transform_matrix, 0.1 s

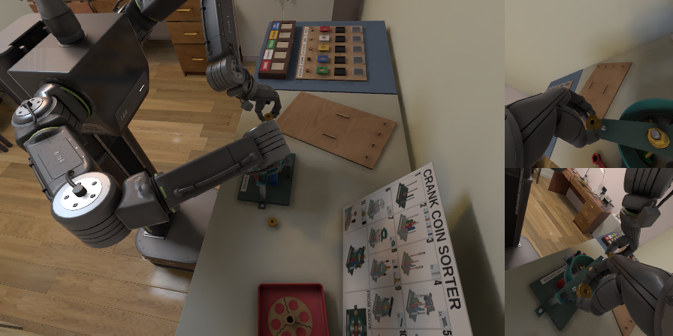R 520 -141 1013, 1 0 -100, -27 96 -1, 21, tips 13 22 104, 20 55 105, 5 55 105, -9 36 47, -18 35 43. L 511 31 1010, 0 0 -100, -75 -66 0, 20, tips 12 -22 104, 20 -55 105, 5 -54 105, -9 -35 47, -18 -35 43. Base. Camera 629 -543 1556, -19 57 -80, 98 19 -10
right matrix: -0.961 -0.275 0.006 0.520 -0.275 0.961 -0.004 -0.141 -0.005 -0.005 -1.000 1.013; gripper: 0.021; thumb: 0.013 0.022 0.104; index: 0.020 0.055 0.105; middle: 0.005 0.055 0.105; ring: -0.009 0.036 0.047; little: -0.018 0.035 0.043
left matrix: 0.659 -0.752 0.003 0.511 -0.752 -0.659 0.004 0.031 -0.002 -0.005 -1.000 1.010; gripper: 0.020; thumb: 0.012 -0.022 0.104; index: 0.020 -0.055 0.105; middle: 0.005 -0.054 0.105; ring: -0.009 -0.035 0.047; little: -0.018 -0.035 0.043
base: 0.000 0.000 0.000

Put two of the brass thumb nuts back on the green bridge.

right matrix: -0.938 -0.347 -0.001 0.510 -0.347 0.938 -0.008 -0.133 0.004 -0.007 -1.000 1.008; gripper: 0.006; thumb: 0.014 0.035 0.101; index: 0.019 0.048 0.104; middle: 0.005 0.049 0.103
left matrix: 0.668 -0.744 0.002 0.511 -0.744 -0.668 0.004 0.028 -0.001 -0.004 -1.000 1.002; gripper: 0.005; thumb: 0.014 -0.037 0.100; index: 0.019 -0.047 0.103; middle: 0.005 -0.048 0.103; ring: -0.008 -0.035 0.047
